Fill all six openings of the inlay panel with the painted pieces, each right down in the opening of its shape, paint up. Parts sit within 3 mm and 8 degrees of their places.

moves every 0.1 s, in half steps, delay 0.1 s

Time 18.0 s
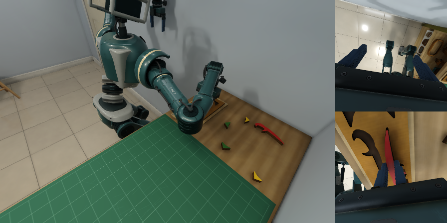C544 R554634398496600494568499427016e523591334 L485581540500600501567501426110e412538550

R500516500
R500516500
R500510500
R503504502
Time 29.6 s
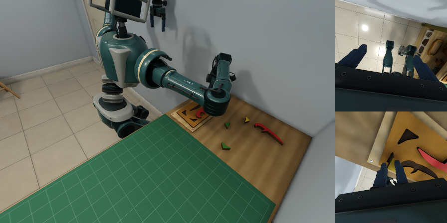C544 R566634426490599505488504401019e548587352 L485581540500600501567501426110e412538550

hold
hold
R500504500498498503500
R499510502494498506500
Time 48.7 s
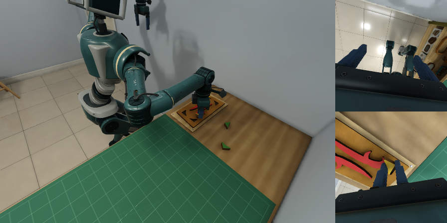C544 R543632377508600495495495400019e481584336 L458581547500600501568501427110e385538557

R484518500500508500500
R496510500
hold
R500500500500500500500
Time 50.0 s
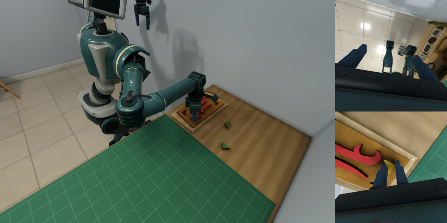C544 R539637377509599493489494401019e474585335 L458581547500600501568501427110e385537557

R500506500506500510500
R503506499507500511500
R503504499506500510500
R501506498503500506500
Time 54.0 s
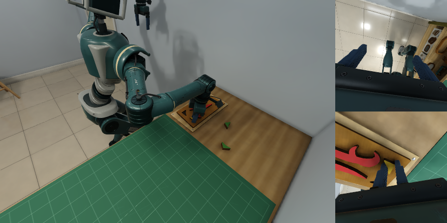C544 R538639377491600498489497401019e481584336 L458581547500600501568501427110e385538557

R500500500500500500507
hold
hold
R501488498
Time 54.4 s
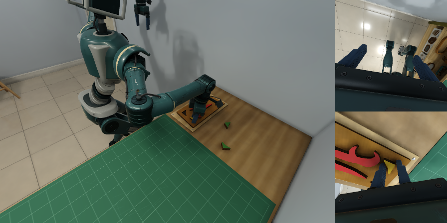C544 R538639377491600498489497401026e481584336 L458581547500600501568501427110e385538557

R504474498500500500507
R521466475499512497500
R543464446499528495500
R563476419499544495500e512502503
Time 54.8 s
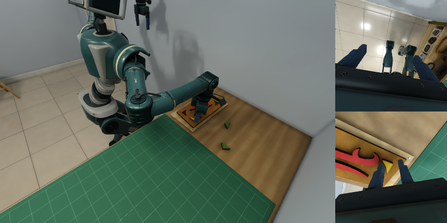C544 R541634374492600498483497402033e481583336 L458581547500600501568501427110e385538557

R576490405496552495500e527504506
R583498398496554495500e534500508
R583500398497554494500e538500510
R577504404498552492500e541502512
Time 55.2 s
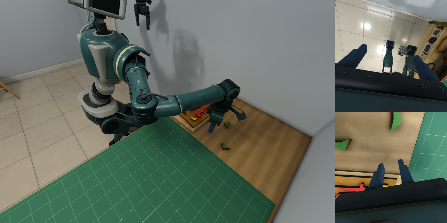C544 R557631354494600500449497414033e486583337 L458581547500600501568501427110e385538557

R568514415499546495500
R547524444499530495500
R522532474499514495500
R507524492499504495500
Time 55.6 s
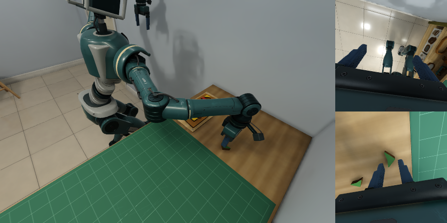C544 R568635340498600501427499432033e494584340 L458581547500600501568501427110e385538557

hold
R502502501
hold
R500502500500500500497
R499508502
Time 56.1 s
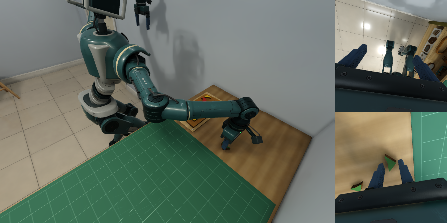C544 R569637339500600500426500432033e494584340 L458581547500600501568501427110e385538557

R496518502
R497524501
R498524499
R500514500
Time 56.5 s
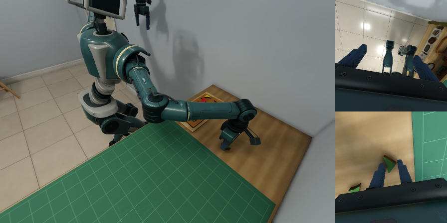C544 R568640340500600500426500432030e493584340 L458581547500600501568501427110e385538557

hold
hold
R500500500500500500497
hold
hold
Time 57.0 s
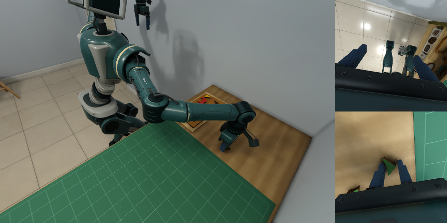C544 R568642340500600500426500432030e493584340 L458581547500600501568501427110e385538557

R500500500500500500497
hold
R500500500500500500497
hold
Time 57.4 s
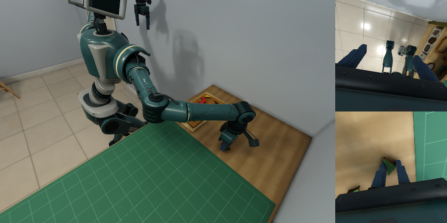C544 R568642339500600500426500432024e493584340 L458581547500600501568501427110e385538557

R500500500500500500497
hold
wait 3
R500484500
R501466505500496500500
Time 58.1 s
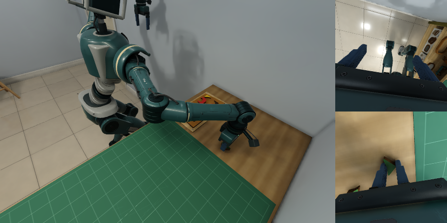C544 R568642339500600500426500432021e493584340 L458581547500600501568501427110e385538557

R504452525501478498500e500502500
R507450552501452498500
R511466580501426498500
R513486600501408498500
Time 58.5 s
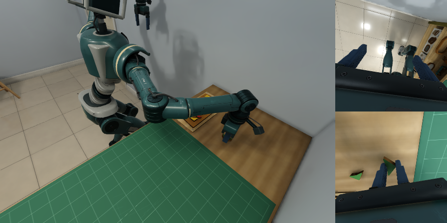C544 R569632347501600501444501417021e494584340 L458581547500600501568501427110e385537557

R513498609502400497500e528506512
R513502609502400497500e533510515
R512502611502398497500e540510519
R512500611500398496500
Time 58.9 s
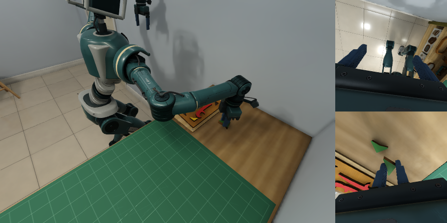C544 R572632369502600503513503401021e500585342 L458581547500600501568501427110e385538557

R511500608501400494500
R512500607501400494500
R514500608500400493500
R514502608500400493500
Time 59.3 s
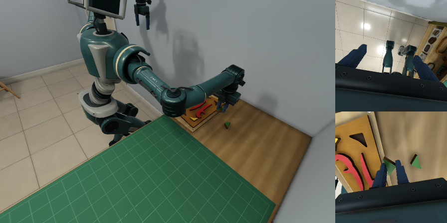C544 R575632392503600505576501435021e509585348 L458581547500600501568501427110e385537557

R511504601500408493500
R509506584500422493500
R507514552501450494500
R504522525503476495500
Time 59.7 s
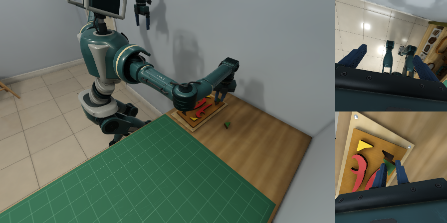C544 R577632410504600507599497487021e519585356 L458581547500600501568501427110e385537557

R500516507504492498500
hold
R500500500
R500500500500502500497
hold
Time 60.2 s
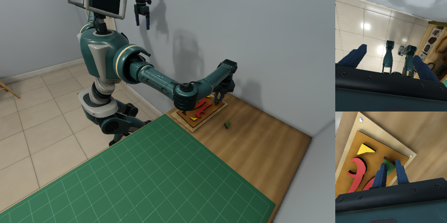C544 R577635413506599509600495498021e520585357 L458581547500600501568501427110e385537557

R500500500
R500502500
R501506498499500502500
R499512497
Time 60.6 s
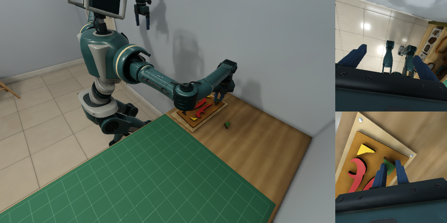C544 R577635413506599509600495497021e520585357 L458581547500600501568501427110e385537557

R498512499
R498510499
R499506497
R499504495
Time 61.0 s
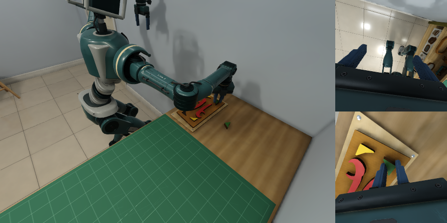C544 R577637413505599509600495497021e520585357 L458581547500600501568501427110e385537557

R498504496496500502500
R498506499494500503500
R500508500490500506500
R502506501487500506500
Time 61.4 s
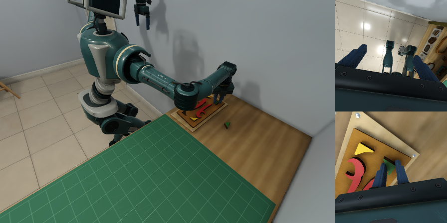C544 R577639413503600506600497498021e521586357 L458581547500600501568501427110e385537557

R502506501490500506500
R500506500495500504500
hold
hold
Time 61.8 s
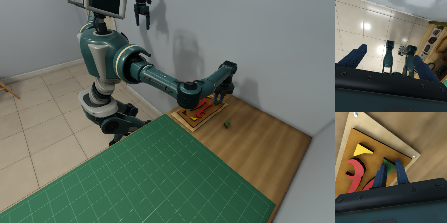C544 R577639413500600500600500498021e524586360 L458581547500600501568501427110e385537557

R500500500
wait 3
R500500500500500500507
hold
hold
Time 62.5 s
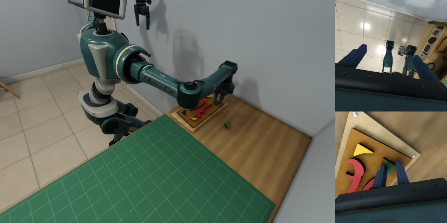C544 R577639413499600500600501498026e524586361 L458581547500600501568501427110e385537557

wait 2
R500492500
R501480498500500500505
R503468479500508500500
R506464450500520500500
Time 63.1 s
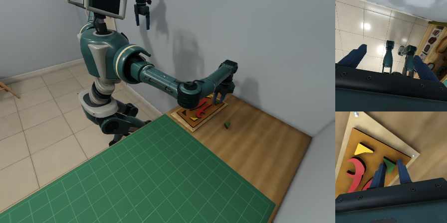C544 R577637412499600500600501498031e524586361 L458581547500600501568501427110e385537557

R508472419500534500500
R509486397500544500500
R510496388498546499500
R511500386498546499500
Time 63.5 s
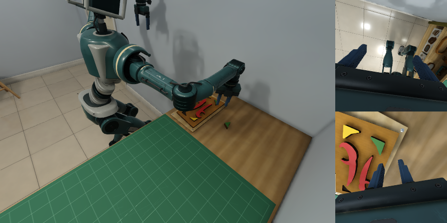C544 R579632397499600500597501476033e518585355 L458581547500600501568501427110e385537557

R509508397500542500500
R508516414500536500500
R505524447498522499500
R501528478
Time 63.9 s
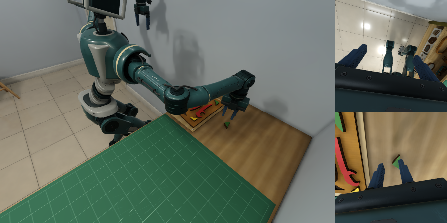C544 R580633376499600500585501448033e511583349 L458581547500600501568501427110e385537557

R500520496
R500508500500500500500
hold
hold
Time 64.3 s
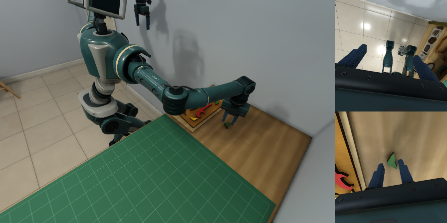C544 R581637373500600500583500444033e510583349 L458581547500600501568501427110e385537557

R499512502500500500497
R499522502
R500524500
R500520500500500500497
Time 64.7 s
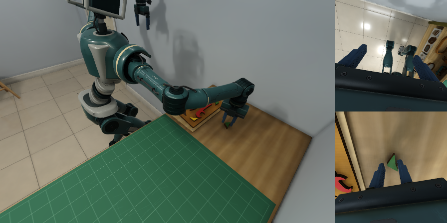C544 R581640373500600500583500444030e510583349 L458581547500600501568501427110e385537557

R500512500
hold
hold
R500500500500500500497
